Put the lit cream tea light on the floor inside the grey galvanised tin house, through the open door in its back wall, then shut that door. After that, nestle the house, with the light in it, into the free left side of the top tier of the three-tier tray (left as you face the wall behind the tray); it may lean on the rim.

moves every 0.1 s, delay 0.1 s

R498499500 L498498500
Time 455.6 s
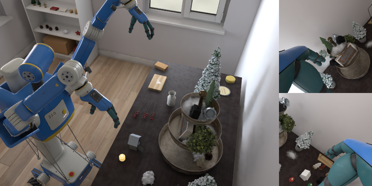C544 R464680400500600500587500450096t515488623i521606624m504606625e379685409 L500663525500600500413500550096t515512623i521394624m504394625e433678558

B502504500
L498499499 B506515500
B512530500
B518543499
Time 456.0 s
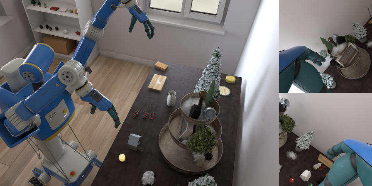C544 R466680401501600501587500450096t515488623i521606624m504606625e384685413 L502662525501600501413500550096t515512623i521394624m504394625e438678561

B521551499
B522553500
B521551500
B518542500
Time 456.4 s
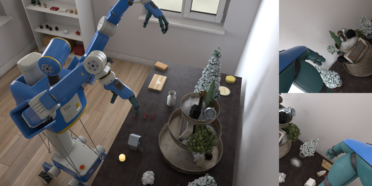C544 R489680420499600499587500450096t515488623i521606624m504606625e403685427 L525664544499600499413500549096t515512623i521394624m504394625e457679576

B514531500
B507515500
hold
hold
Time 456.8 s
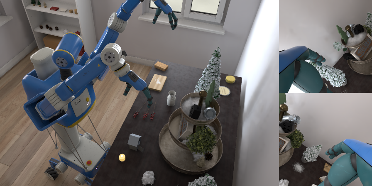C544 R496680425499600500587501450096t515488623i521606624m504606625e409685431 L532664549499600500413500550096t515512623i521394624m504394625e463678580

hold
hold
hold
hold
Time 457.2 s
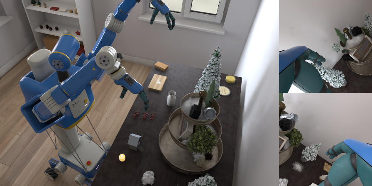C544 R493680423500600500587500450096t515488623i521606624m504606625e409685432 L530663547500600500413500550096t515512623i521394624m504394625e464678581

hold
L497498500
hold
hold
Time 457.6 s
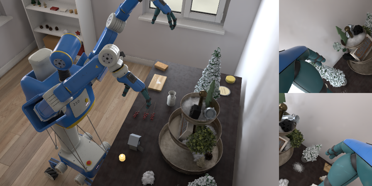C544 R494680424500600500587500450096t515488623i521606624m504606625e409685432 L531663548500600500413500550096t515512623i521394624m504394625e464678581

R498498499 L498498498
R499494500e502495501 L499494500e501495499
R499487501e501488501 L499487501e501488499
R498478501e502481502 L498478501e501480497
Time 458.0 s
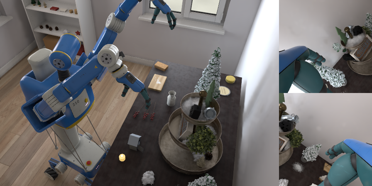C544 R494678424500600500587500450096t515488623i521606624m504606625e410683433 L531661548500600500413500550096t515512623i521394624m504394625e464676580

R497472500e505478506 L497472500e502476490
R497472499e505477506 L497471499e503476489
R498474499e504478505 L498473499e503477491
R499477499e502479501 L499476499e501478497
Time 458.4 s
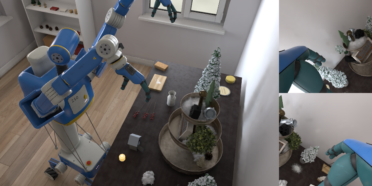C544 R494667424500600500587500450096t515488623i521606624m504606625e411673435 L531651548500600500413500550096t515512623i521394624m504394625e464667577

R499477500e501478501 L499477499e501478499
R498478500e500479498 L498478500e500479502
R497477500e501478500 L497477500e501478500
R498478499e501479500 L497476500e501478499
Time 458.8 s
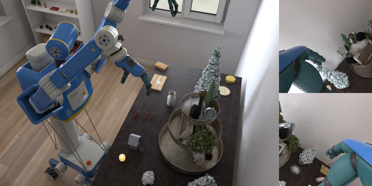C544 R494658424500600500587500450096t515488623i521606624m504606625e411665434 L531642548500600500413500550096t515512623i521394624m504394625e464658578

R498479499e500479498 L498478499e501479503
R498484500e497481492 L498484499e499481512
R498492499e498490493 L498492500e499490511
hold
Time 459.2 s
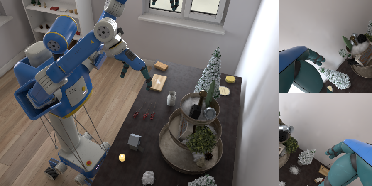C544 R494652424500600500587500450096t515488623i521606624m504606625e409657432 L531636548500600500413500550096t515512623i521394624m504394625e464651581

R498499500
hold
hold
hold
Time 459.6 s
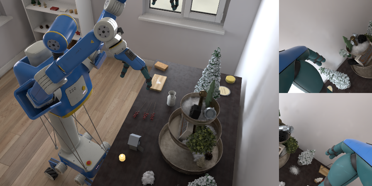C544 R494653424500600500587500450096t515488623i521606624m504606625e410657432 L531636548500600500413500550096t515512623i521394624m504394625e464651581

R496507500501500499500m500499500 L495505496
R494517500502500499500t500501500m500499500 L493515492t500499500i500501500
R491533499504500498500t500507502i500496501m500498500 L491529485500499500500m500501500e502517537
R488546500506500496500t500503501m500496500 L488540478e508525540
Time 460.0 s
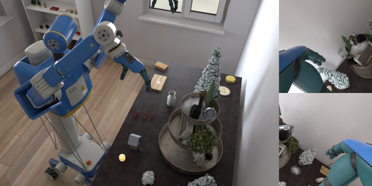C544 R493659424501600502587500450096t515490624i521605625m504605625e404660424 L529642545500600500413500549096t515511623i521396624m504394625e464654590

R486557501508500495500 L486549474499498499500e513531538
R485564501509500496500t500501500i500498500m500497500 L484555471m500501500e514534533
R485566501510500496500t500505501i500497501m500499500e467528463 L483558470499498499500m500501500e512530526
R485566502509500496500t500502500i500497500m500498500e468527468 L483558470t500499501i500501501m500502500e507523520
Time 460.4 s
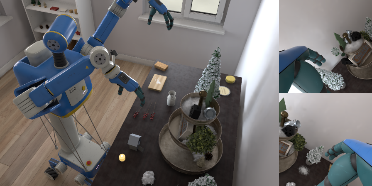C544 R488684425508599513587500450092t515493625i521600625m504602625e390670406 L524664534501600500412501547096t515511623i521395624m504395625e469667603

R485565502509500495500t500507501i500495501m500497500e470527473 L483558471500499500500e504517514
R485566503509500495500t500500499i500499500e471528476 L482558471499499500500t500498501i500502501e503513510
R485566502509500495500t500505501i500498500m500498500e473527480 L483558471499498499500m500501500
R485567502509500496500t500515501i500491501m500494500e475526483 L484559470
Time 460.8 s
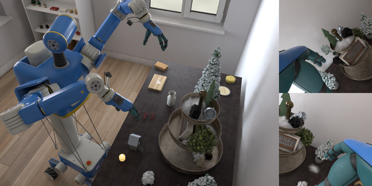C544 R483711427515596524586499450086t515497625i521597626m504599625e378681397 L517688523502600499411503545096t515509624i521397625m504397625e470672608

R485566502509499496500t500502500i500497499m500495500e477525486 L485559471500498500500t500496501i500504501m500502500
R486566502509500496500t500507500i500497500 L485559471t500499500i500501500
R486566502509500495500t500494499i500503499m500498500 L484558471499499499500t500496501
R486566502508500495500t500503500i500497500m500497500 L484558471499499499500t500501500i500499500
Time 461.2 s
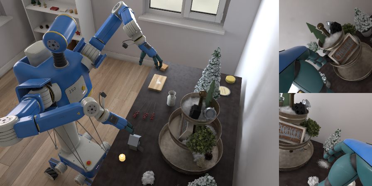C544 R478738428521591536586500450073t515505625i521592626m504594625e369691392 L511713511503600499410503543093t515507625i521399626m504398625e474673605

R486565503508500495500t500497499i500500499 L484557472499498499500m500501500e514493475
R486566503508500496500t500506500i500496500m500497500 L484558472t500501500i500501500e516491468
R486566503509500496500t500498499i500499500 L485558472499498499500t500496501i500504501m500502500
R486567503509500495500t500505500i500495500m500497500 L485559472t500499500i500500499
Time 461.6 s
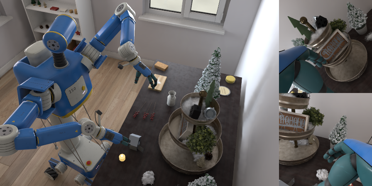C544 R473765430527585546586500450069t515506625i521590626m504591625e365702388 L505736500504600499409505541092t515507625i521400626m504399625e480670593

R486566503508500495500t501516499i500488500m500493500 L485558472499498500500t500496501i500502500m500502500
R486566503508500495500t500503500i500496500m500495500 L485558472499498500500t500501499i500499499e524505442
R486567502508500495500t500505500i500496500 L484558471499498499500t500497501i500503501m500502501e524510436
R486567503508500495500t499496500i500501500m500497500 L484558471t500501499i500501500m500501500e523519435
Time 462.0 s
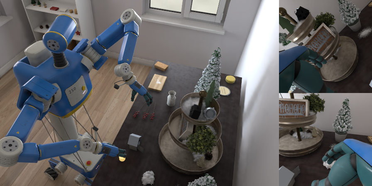C544 R468792432532577555587500450056t516513625i521583626m504585625e363720386 L499761488505600498408505538088t516504625i521401626m504401625e489672570

R487565503508500495500 L484558471499498499500t500498500i500503500m500502500e522529435
R488561503508501495500 L485558473t500502499i500500499m500501499e517535437
R489549502506501497500 L486556473499498499500t500497500i500502500m500502500e513540441
R491533502504501498500 L487553475t499501500i500499500m500499500e509542448
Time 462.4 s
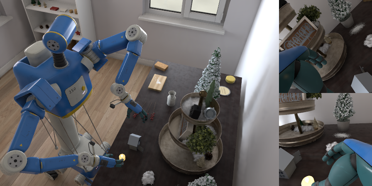C544 R464816433537568563586500450056t515511625i521582626m504583625e357745389 L493785476506600498407506536085t516504625i521403625m504403625e496685544

R496516502 L489541481499499499500m500499500e505535461
L492527489m500499500e502524475
L496512496
R499498502 L499504500
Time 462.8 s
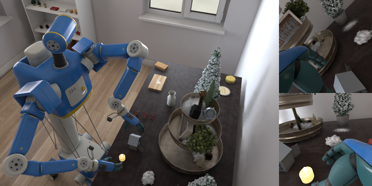C544 R463821433538567564586500449057t515511625i521582626m504583625e355750391 L490798470507600498407507535087t515504625i521403626m504402625e497695532

hold
hold
hold
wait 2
R500497502 L499497502
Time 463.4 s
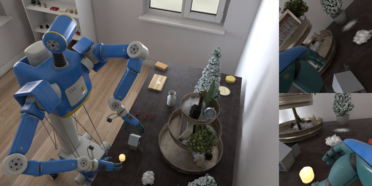C544 R463821433538567564586500449057t515511625i521582626m504583625e355750391 L490798470507600498407507535087t515504625i521403626m504402625e497696532

R500497503 L499497503500499500500
hold
hold
hold
R502500503 L501503501t500499500
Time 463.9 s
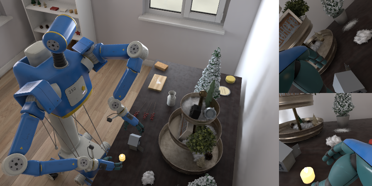C544 R463820433538567564586500449057t515511625i521582626m504583625e355750391 L490797470507600498406507535087t515504625i521403626m504402625e497695533

R505503506 L502508501t500497500i500502500m500502500
R510507511t500505500i500497500m500498500 L504517501500501500500i500504500m500505500
R513510515t500500499i500500499m499500500 L505523500t500497499i500504500m500505500e503518494
R513512516t500504500i500497500m500498500 L504526500i500504500m500504500e503520493
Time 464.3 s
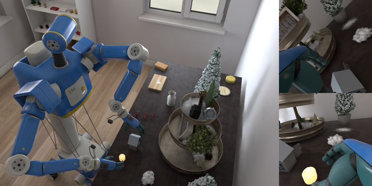C544 R466823437537567564586500449053t515513625i521581625m504582625e359754391 L491804470507600498407507535080t515501625i521406626m504406625e498700531

R510512515t500499500i500499500 L503525500t500497500i500503500m500503500e502520492
R507511514i500499500 L501523501t500499500i500501500m500501500e501519492
R505510512t500499500 L501520501t500494501i500503500m500503500
R504506509 L500514501t500498500i500501500m500501500
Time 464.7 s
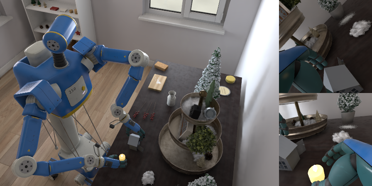C544 R470828442537567564586500449052t515513625i521580625m504581625e363761394 L492814470507600498407507535075t515499625i521409626m504409625e498708528

R503504506 L500508501t500493500i500504500m500503500
L500503502t500500499i500499500m499500500
Li500499500m500499500
Lt500503500m500499500
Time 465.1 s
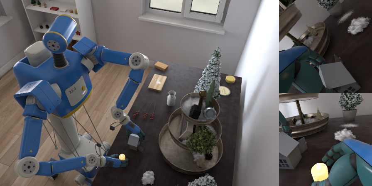C544 R471830443538567564586500449052t515513624i521580625m504581625e363762395 L492816470507600498407507535070t515495624i521410626m504410625e499710528

Rt500505500i500495500m500495500 Lt500495500i500504500m500505500
Lm500505500
Rt500505500m500495500 Lt500495500m500505500
Rt500504500i500496500m500495500 Lt500495500i500504500m500505500
